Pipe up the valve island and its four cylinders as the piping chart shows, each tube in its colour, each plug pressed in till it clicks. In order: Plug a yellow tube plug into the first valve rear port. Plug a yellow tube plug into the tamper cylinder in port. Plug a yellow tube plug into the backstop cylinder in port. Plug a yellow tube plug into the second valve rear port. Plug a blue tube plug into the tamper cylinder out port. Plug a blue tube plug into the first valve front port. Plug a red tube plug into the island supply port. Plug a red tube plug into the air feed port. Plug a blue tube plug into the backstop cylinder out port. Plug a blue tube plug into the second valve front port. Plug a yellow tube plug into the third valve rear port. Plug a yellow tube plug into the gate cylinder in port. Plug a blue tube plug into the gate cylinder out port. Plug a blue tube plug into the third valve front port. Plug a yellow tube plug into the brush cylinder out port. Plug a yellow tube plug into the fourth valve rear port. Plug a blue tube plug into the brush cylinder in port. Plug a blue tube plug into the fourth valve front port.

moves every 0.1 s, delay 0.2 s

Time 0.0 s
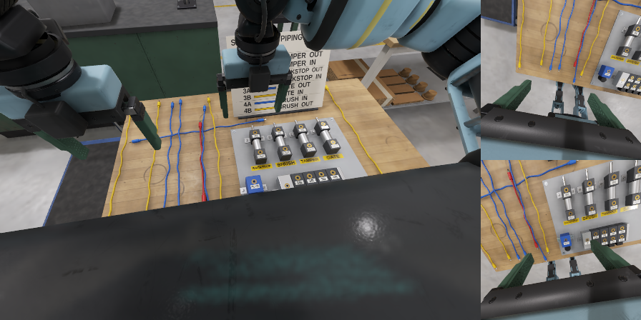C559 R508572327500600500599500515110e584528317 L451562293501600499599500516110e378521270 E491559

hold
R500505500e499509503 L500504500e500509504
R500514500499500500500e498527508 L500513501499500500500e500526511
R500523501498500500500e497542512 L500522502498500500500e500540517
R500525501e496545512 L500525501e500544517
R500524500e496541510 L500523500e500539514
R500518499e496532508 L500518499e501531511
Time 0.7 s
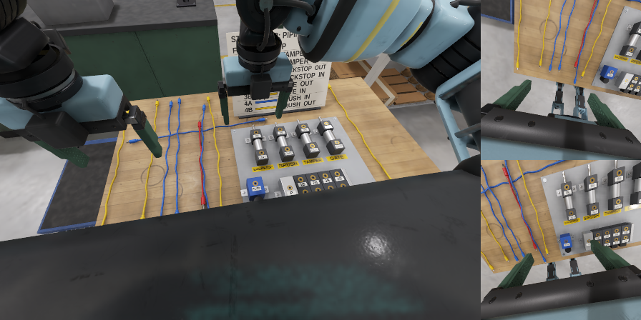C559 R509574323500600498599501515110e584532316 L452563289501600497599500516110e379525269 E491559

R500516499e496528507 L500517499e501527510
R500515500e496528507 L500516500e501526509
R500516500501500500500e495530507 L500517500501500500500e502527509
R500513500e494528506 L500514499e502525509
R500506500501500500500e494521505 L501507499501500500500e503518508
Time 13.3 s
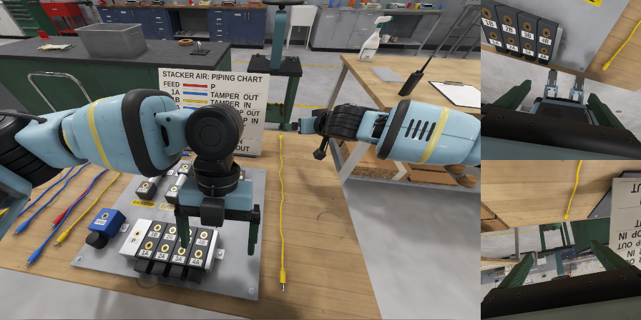C546 R557589380492558581401500490110e616543283 L491586277496591458600500491110e416544299 E500546

B500495501
hold
hold
hold
hold
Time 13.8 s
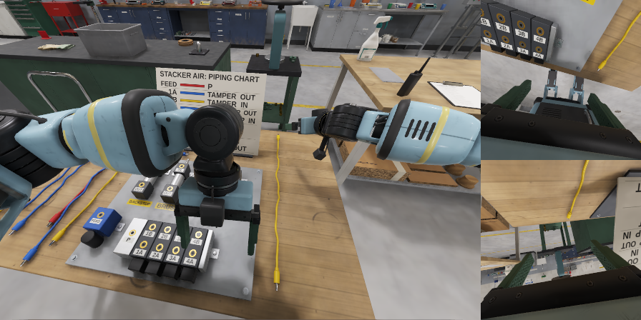C546 R557589380492558581401500490110e616543283 L491586277496591458600500491110e416544298 E500546

hold
hold
hold
R496506506499502500460 L508507498497501500460
R492512514499505500460 L518515495493502501460
R488518521498507500460 L526521494489502501460
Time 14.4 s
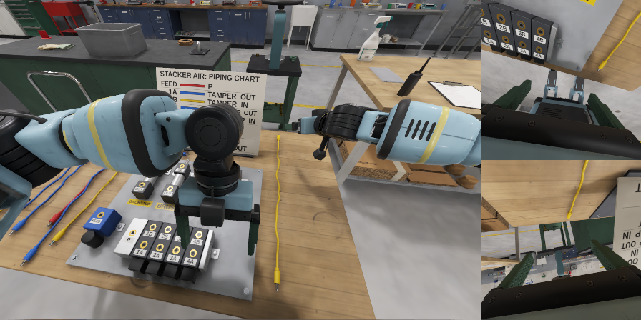C546 R557589380492558581400500490110e616543283 L492586277496590457600500490110e417544298 E500546

R486521525498508500460 L532524494487502501460
R485521526498509500460 L536525493486503502460
R485521527498509500500 L538525493486503502471
R486520527498508500500 L537524494487502502500
R487520525498507500500 L533524495488502502500
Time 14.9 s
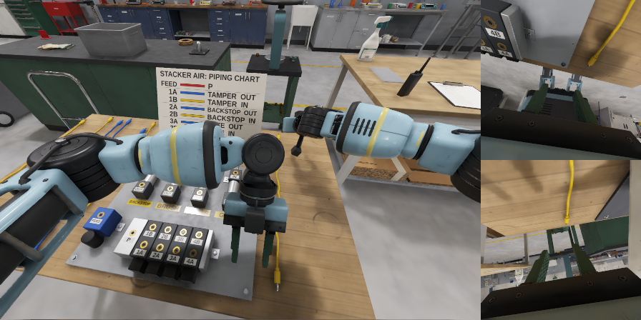C546 R550600393503562579400500505039e601548292 L508598273490578438599500485041e434556300 E500546

R490521520498505500500 L526524496491502501500
R493521514499504500500 L519523498494501501500
R497519508 L511520499497500500500
R498516503 L505516499499500500500
R499509501 L501509500
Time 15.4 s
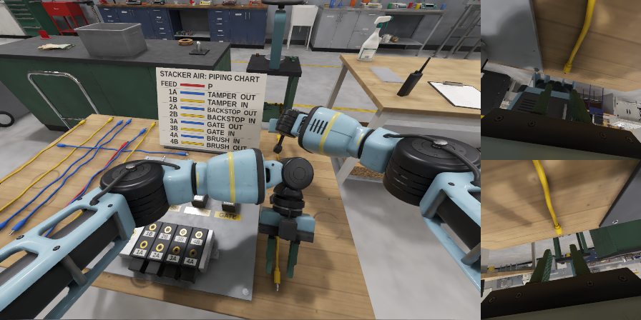C546 R545611404511564576401500515035e579556299 L523611271486565425598501482034e455568296 E500546

L500503500
hold
R501500500
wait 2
R500504501500501500487 L500504501499499500488e498499500
R501509502 L500509501499498499500
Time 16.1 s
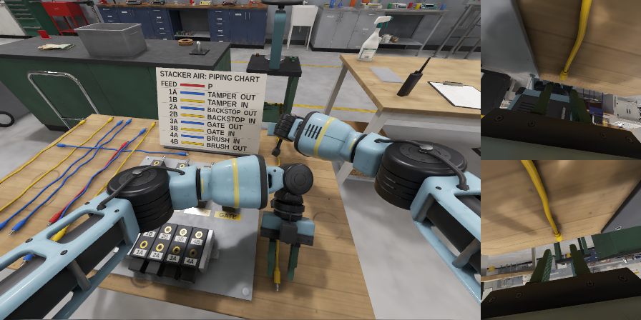C546 R545615404512564576401500515035e576559299 L524615271486565425598500482034e457570295 E500546

R500511502 L500511501
R500510503 L500511501500499500500
R500510501 L500510500500499500500
R501510500 L500510500
R500507500 L500507500
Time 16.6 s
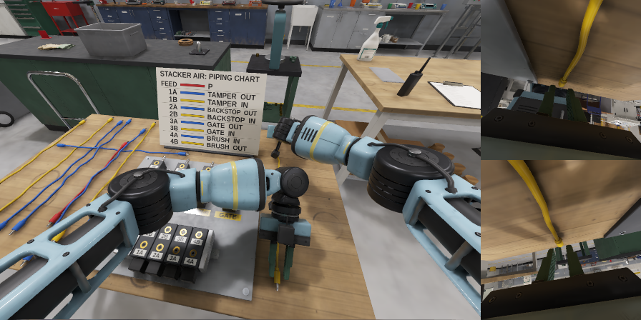C546 R545619405512564576401500516022e573561299 L524619272488564424599500484022e456572294 E500546

R499505500 L500504500
L500502500
hold
hold
R501500500500501500478 L500500500500500500478
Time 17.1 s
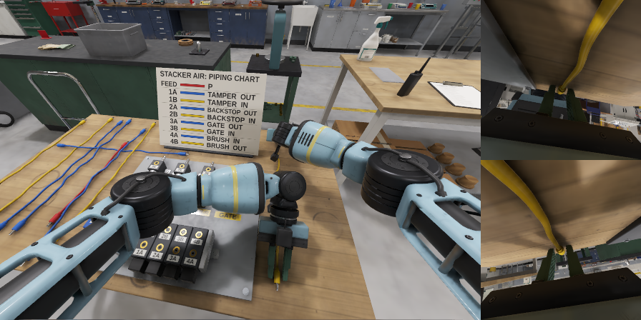C546 R545622405512564576401500516022e572563298 L524622272489564424599499485022e456573293 E500546

hold
hold
hold
hold
hold
